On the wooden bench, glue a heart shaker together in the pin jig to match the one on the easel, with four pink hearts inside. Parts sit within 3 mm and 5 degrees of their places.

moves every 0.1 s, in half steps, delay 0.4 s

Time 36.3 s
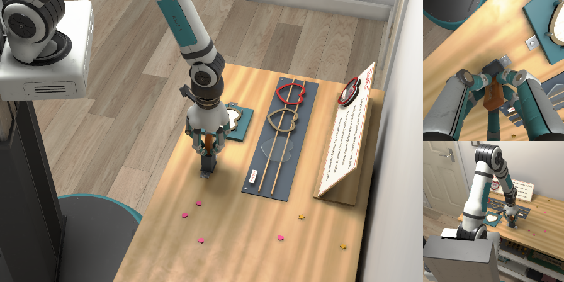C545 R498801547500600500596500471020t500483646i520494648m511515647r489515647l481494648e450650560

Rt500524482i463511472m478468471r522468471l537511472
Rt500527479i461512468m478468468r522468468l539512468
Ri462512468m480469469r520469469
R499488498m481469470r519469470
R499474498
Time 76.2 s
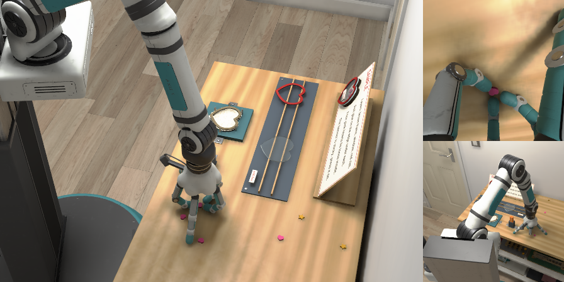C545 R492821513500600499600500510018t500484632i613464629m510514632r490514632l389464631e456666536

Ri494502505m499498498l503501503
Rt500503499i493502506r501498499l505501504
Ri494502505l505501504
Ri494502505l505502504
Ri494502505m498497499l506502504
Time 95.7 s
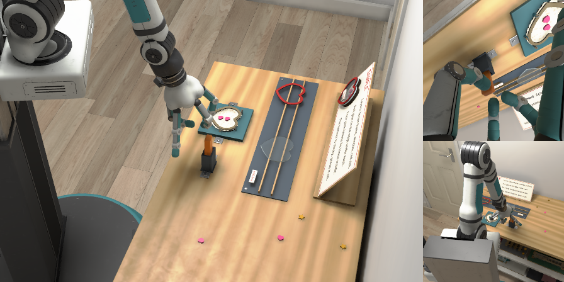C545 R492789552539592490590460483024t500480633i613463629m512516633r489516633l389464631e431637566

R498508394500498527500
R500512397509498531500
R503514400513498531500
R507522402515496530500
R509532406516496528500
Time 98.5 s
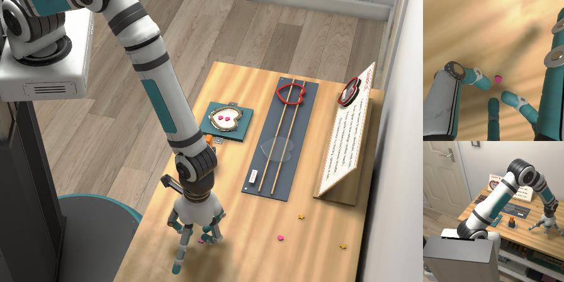C545 R492812484500600500599500489024t500480633i613463629m512516633r489516633l389464631e448667525

R498524501
R496518502
R498512501
hold
R498502501
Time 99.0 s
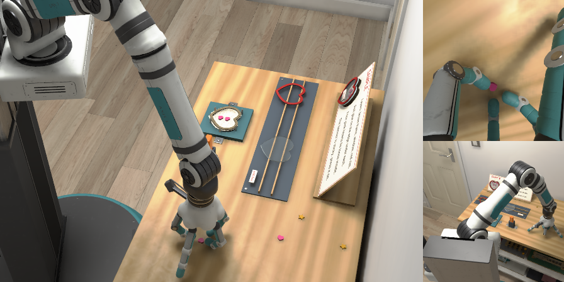C545 R494819485500600500599500489026t500479633i613463629m512517633r488517633l389464631e451671524

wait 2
Rt500503500m498498500r502498500
Rt500507500m496495500r503496500
Rt500504501
Rt500504501r502497501
Rt500504501m498497501r502497501
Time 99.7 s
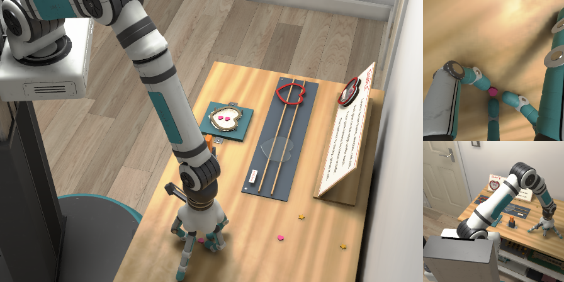C545 R493821485500600500599500489026t500479632i613463629m512517632r488517632l389464631e452674523

Rm498497501r502496501
Rt500501499m499499499r500499499l499500499
Rt500502498i497501503m499498498r501498498l502501502
Ri494502506m499499498l505502504
Ri493503507m498498499r502497499l506502505
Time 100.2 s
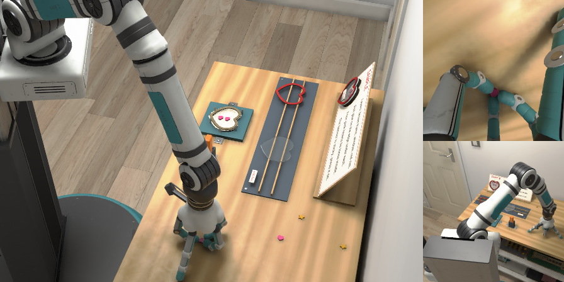C545 R494821485500600500599500489012t500487632i613463629m508511632r492512632l389464631e452674523

Rt500503499i493503506l506502505
hold
hold
R499494503
R500484504i496501503l504501503
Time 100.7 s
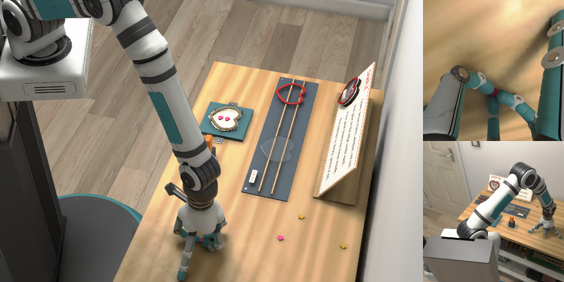C545 R494821485500600500599500489010t500487632i608465633m508510632r492511632l393465634e452674523

R515470517500498500500
R532458533
R549458554499496498500
R559466569
R563474576500496500500
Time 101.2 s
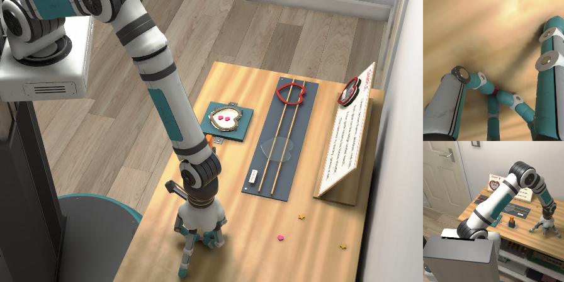C545 R494819486500600500599500489009t500488632i601467639m507510632r492511632l398467639e452672524

R560478579500496500500
R553482583502496499500
R548484588502496499500
R543488590500496500500
R536488594500496500500t500503498m499498499r502497498
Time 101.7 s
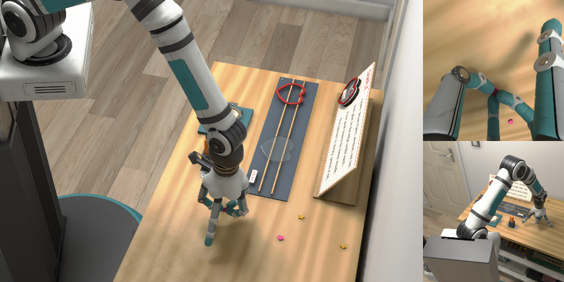C545 R509810503500600500600500493009t500488632i600467640m507510632r492511632l400468640e456667535

R528490596502494499500
R521492599502494499500
R513494601502496499500
R504494601500496500500
R494496599500496500500
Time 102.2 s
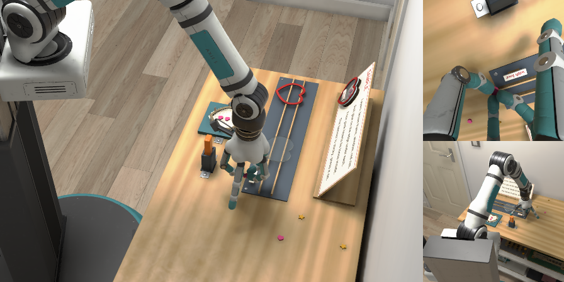C545 R522807528499600500600501497009t500488632i600467640m507510632r492511633l400468640e462665549

R488496600502494499500
R481498599
R474500596502496499500
R467504595502496499500
R462506593500496500500
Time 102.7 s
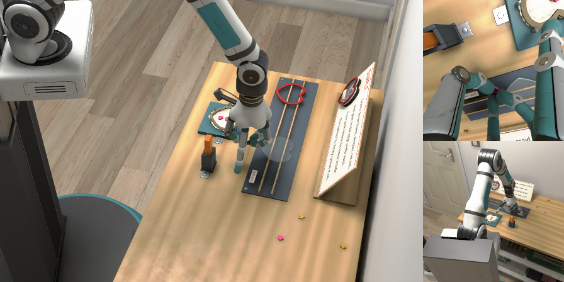C545 R524805556500600499600501501009t500488632i600467640m507510632r492511633l400468640e463662564

R459508588500496500500
R460510576502496499500
R467520555
R479528530
R490528512
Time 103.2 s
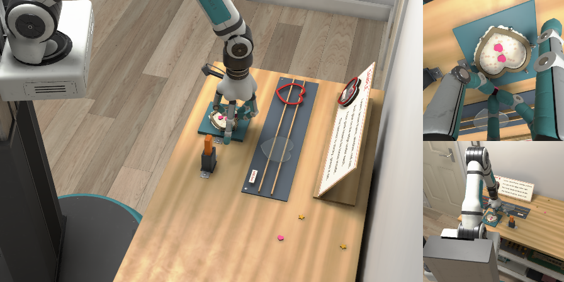C545 R516807582500600499600500505009t500488632i600467640m507510632r492511633l400468640e461658578

R496524502
R499520498
R499514498
hold
hold
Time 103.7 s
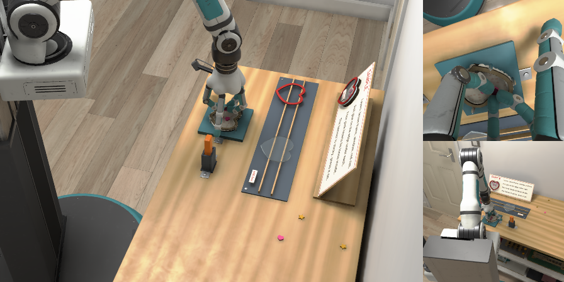C545 R510813593500600500600500506009t500488632i600467640m507510632r492511633l400468640e462660586

R498498496
hold
R499500498
hold
R497498499500498500500t500502499i501500499m499499500r501499499l499500499
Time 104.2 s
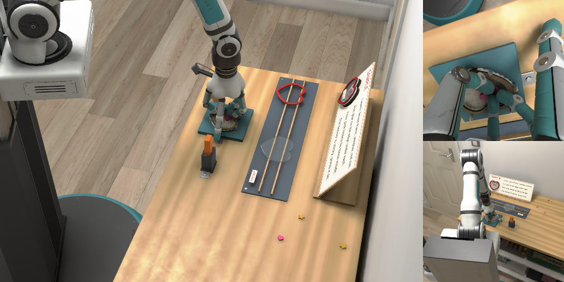C545 R510816593500600500600500506009t500488632i600467640m507510632r492511633l400468640e464662586

Rt500499500i501500500m500499500r500499500l499500500
R499498498500500500500m500501500r500501500
Rm501501500r499501500
Rt500497500i504498497m502503500r498503500l496498497
Rt500494500i508497494m504505500r496505500l492497494
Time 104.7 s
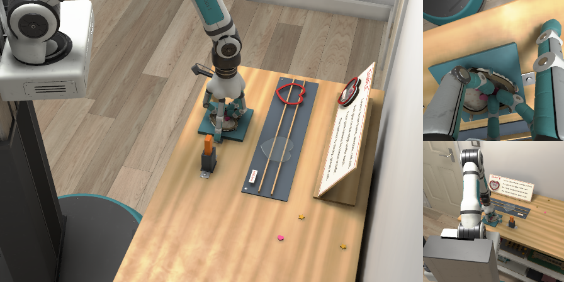C545 R510816593500600500600500507009t500488633i599468641m507510633r492511633l401468641e464662586

Rt500494500i509497493m503505500l491497493
Rr498503500
Rt500498500i505499496m501502500l495499496
Ri504499496l496499496
hold
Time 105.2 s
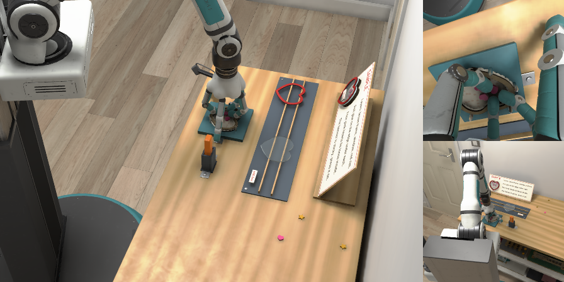C545 R510816593500600500600500507018t500483632i605466636m510513632r490514632l395466636e464662586

Ri503499497l497499497
R497492499i502499498
R497482499
R503472492500502500500i504499496l496499496
R510462479500504500500
R525462461502508495500l497499497
R537474436502512486500
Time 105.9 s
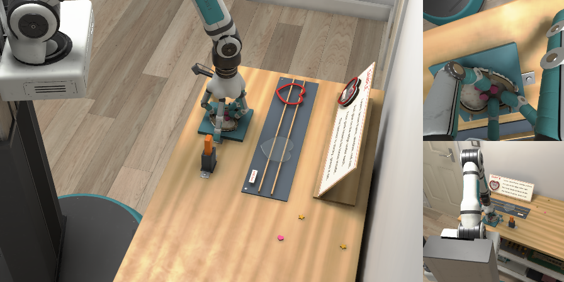C545 R510816593500600500600500507024t500480632i610465632m511516633r488516633l390465632e464662586

R544484422501516479500
R539490422500516473500
R537492426498516470500
R532494426498516470500
R531496424498516470500
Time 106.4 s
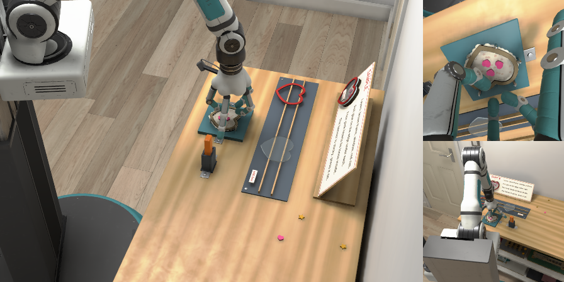C545 R515808585505600501600495501024t500480632i610465632m511516633r488516633l389464631e460657580

R529498420498516470500
R530498413496516475500
R530496404496518484500
R528498399498520492500
R524500401499520498500
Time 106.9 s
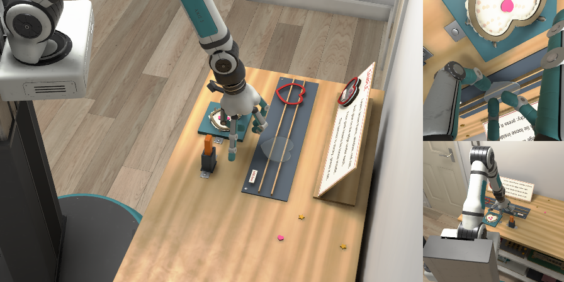C545 R526806564531595497594469486024t500480632i610465632m511516633r488516633l389464631e459656570

R521500400503520505500
R519502399504518513500
R515502401507518519500
R511502407510518524500
R509502415511516526500
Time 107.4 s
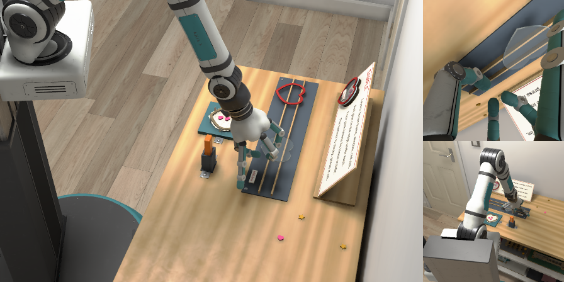C545 R535806539542590489585457471024t500480632i610465632m511516633r488516633l389464631e461660558

R506504419512516528500
R503504418512516528500
R502506414511516526500
R499510418510514520500
R497512428506512513500
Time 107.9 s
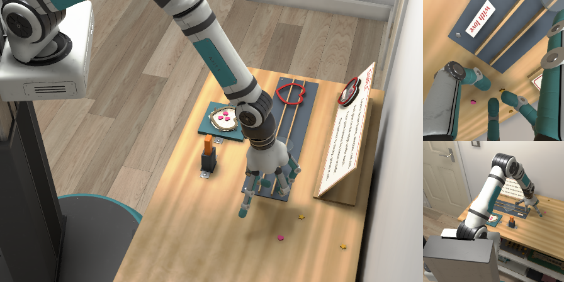C545 R539807513522597491585476454024t500480632i610465632m511516633r488516633l389464631e464669546

R496512448503510505500
R496512470501506502500
R497508486
hold
hold
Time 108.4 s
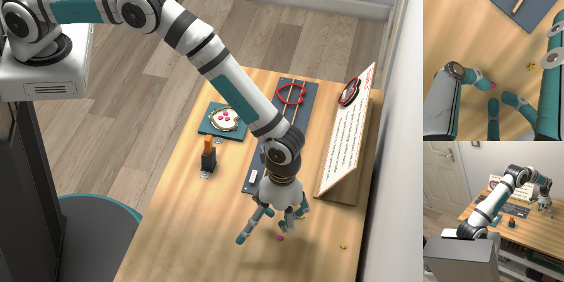C545 R539810491501600500581499441024t500480632i610465632m511516633r488516633l389464631e467687533

R499498503
hold
R501502502t500499500m501501500r499501500
R508506503
R509516504
R506524504
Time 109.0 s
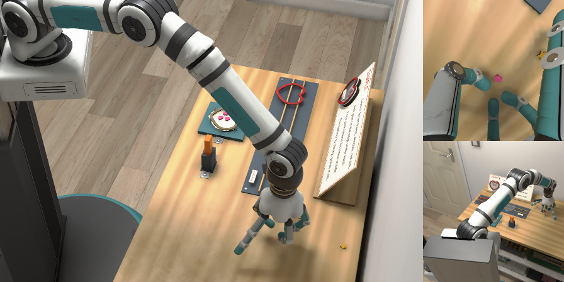C545 R539812486500600500579500439024t500480632i610465632m511516633r488516633l389464631e468692531

R501528502
R498526501
R496520502
R498514501
R498508501
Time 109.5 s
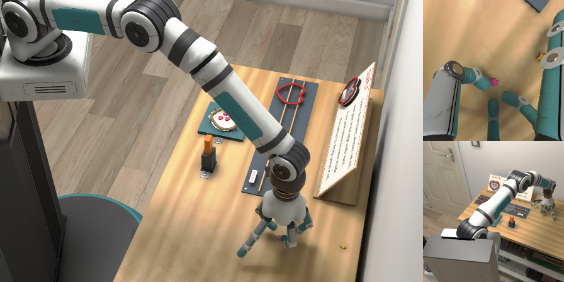C545 R541816487499600500579501439026t500479632i610465632m512517633r488517633l389464631e469696530

hold
hold
Rt500503500i503499497m498498500r502498500l499499498
Rt500505500m496495500r504495500
Rm497497501r503497501
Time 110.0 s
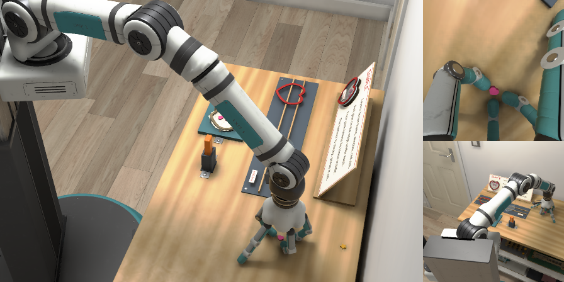C545 R541821487500600500579500439026t500479632i610465632m512517632r488517632l389464631e470700530

Rt500504501m498497501r503497501
Rt500504501m498496501r503497501
R497502504t500502500m499498500r501498500
Rt500501499i502499498m499498499r501498499l497499497
Rt500502498i498500501m499498498r501498498l500501500
Rt500502498i496501503l503501502
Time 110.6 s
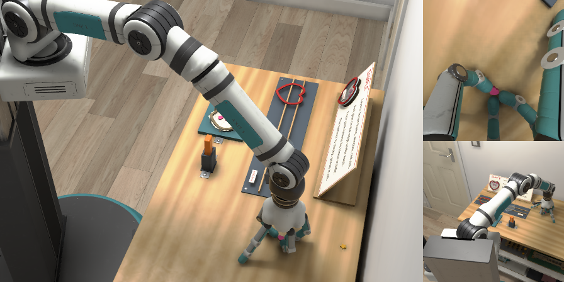C545 R541821487500600500579500439015t500484632i610465632m509513632r491513632l391464633e470700530

Rt500503498i495502504m499497498l504501503
Ri495501504l504501504
Rt500502499i496501503l504501503
Rm498498499
R497498499
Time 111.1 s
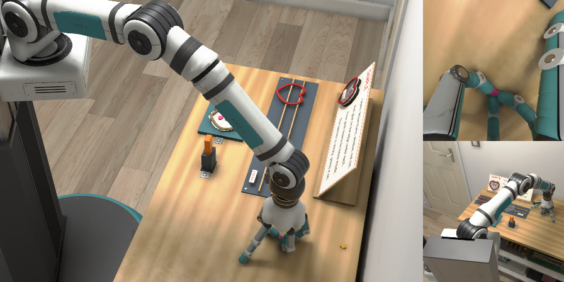C545 R541821487500600500579500439010t500487631i607465634m508511632r493510631l393465634e470700530

R497488499i497501503l506502505
R495470507l506502505
R491446518r502499499
R487428536496500496500l501500500
R480422555495500489500i499500501l499500499
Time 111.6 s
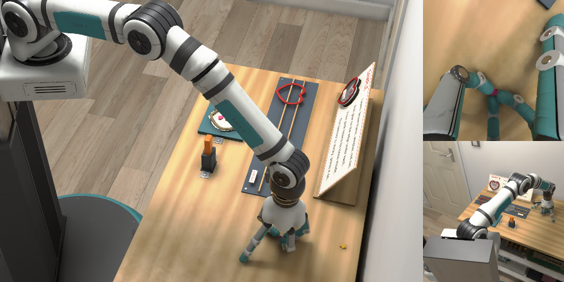C545 R541820487500600501579501439010t500487632i604466637m508510632r492510632l395466636e470700530

R473426572492498484500
R470434578489498479500i499500500
R468444583487498473500
R468452583487496471500i502500499
R466458584489496470500r501498499
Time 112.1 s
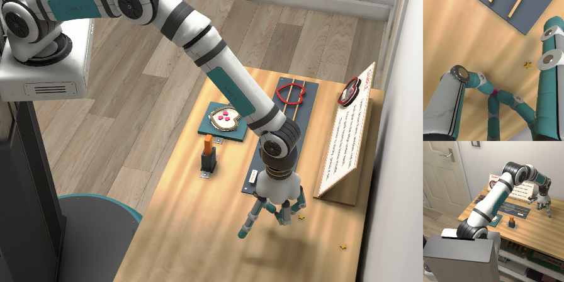C545 R538805496506600497579494439010t500487632i602467639m508510632r493510632l402468641e466681535

R464462588492496471500
R464464592495496478500
R465468591502496486500
R466472593505496493500
R467478595506496499500
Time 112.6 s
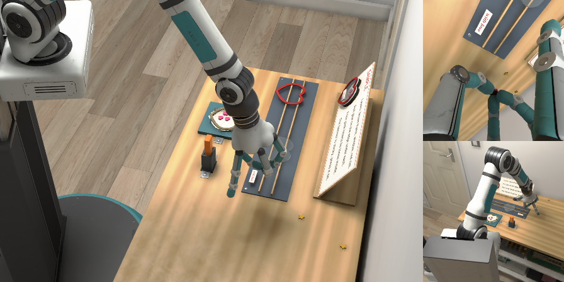C545 R530790518532594486575466444009t500487632i600468640m508510632r493510632l402468641e452654551

R468484597509496509500
R470488596510496520500
R472496592512496528500
R473502585512496532500
R473514581508496534500
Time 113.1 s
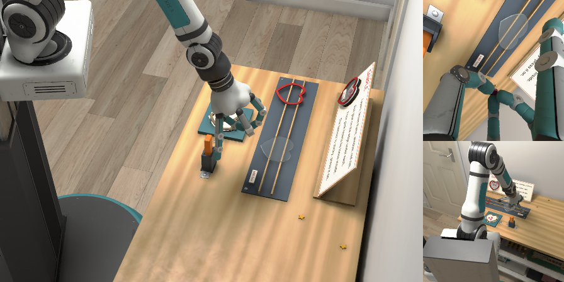C545 R521783544541591490574460445009t500487632i601468639m508510632r493510632l402468641e440643563

R475526580506498535500
R477542579505498529500
R476560572504498521500
R479574555503498514500
R485582537502498508500
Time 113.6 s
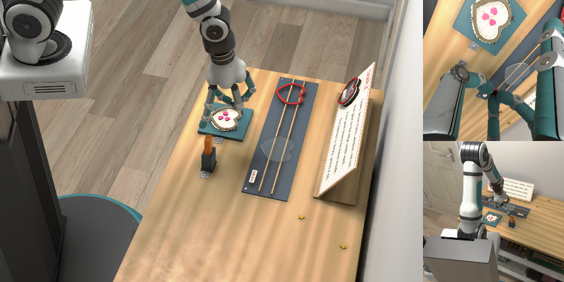C545 R513784569515599498583486446009t500487632i601468639m508510632r493510632l402468641e440641572

R490580521
R494566510
R496548502
R497532499
R499522498
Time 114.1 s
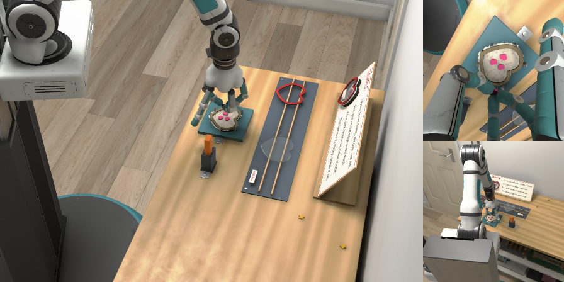C545 R508804584499600500585500447009t500487632i601468639m508510632r493510632l402468641e455652580

R499518498
R499512498
hold
hold
hold
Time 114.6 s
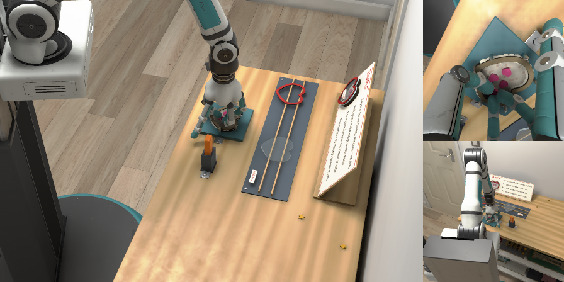C545 R507815585500600500585500447009t500487632i601468639m508510632r493510632l402468641e463660581

hold
R498500496
hold
R498498496
R498498496
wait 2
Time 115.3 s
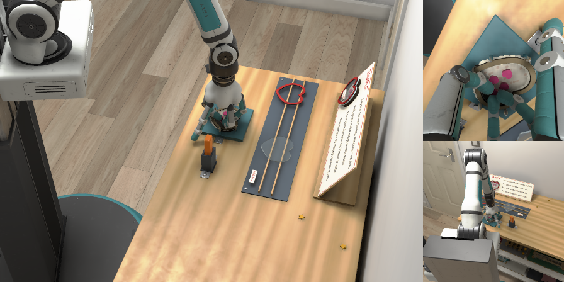C545 R508816585500600500585500447009t500487632i601468639m508510632r493510632l402468641e464661581

Rt500501500m499499499l497499498
Ri501500500r500499500l499500499
Rt500499500m500501500r500501500l499500500
Rm501501500
Rt500498500r499502500
Rt500495500i505498496m503504500r497504500l493497495
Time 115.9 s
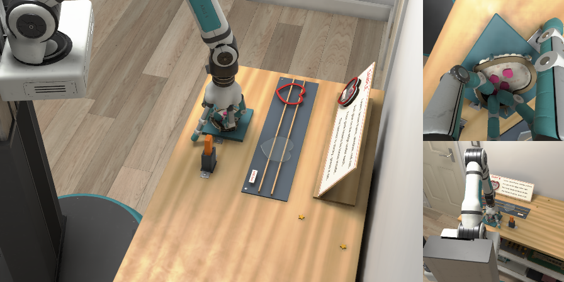C545 R508816585500600500585500447009t500487632i601468639m508510632r493510632l402468641e464661581

Rt500494500i508497493m503505500r496505500l490496493
Ri509497493m503504501
Rt500498501i507497494l495498496
Rm501501501r499501501l496499497
Ri502499498l496499497
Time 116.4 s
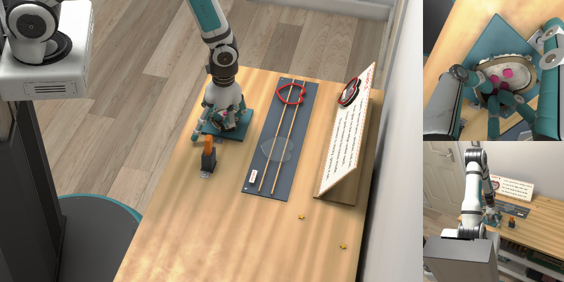C545 R508816585500600500585500447014t500485632i602467638m509512632r492512632l401468640e464661581

Rl496499496
Rl496499496
R499490498l496499496
R499480498
R497468499500494500500
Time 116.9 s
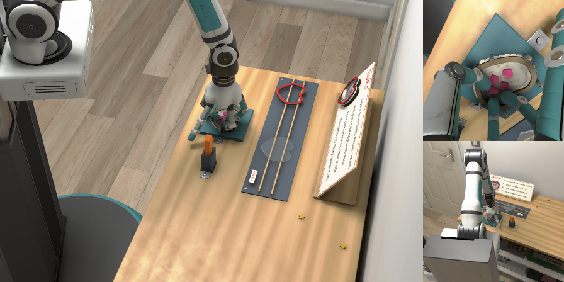C545 R508816585500600500585500447023t500480633i612464630m512516633r488516633l392465634e464661581

R497464499500488500500
R497470499500480500500
R499480498500472500500
R499486498500470500500
R499488498500472500500
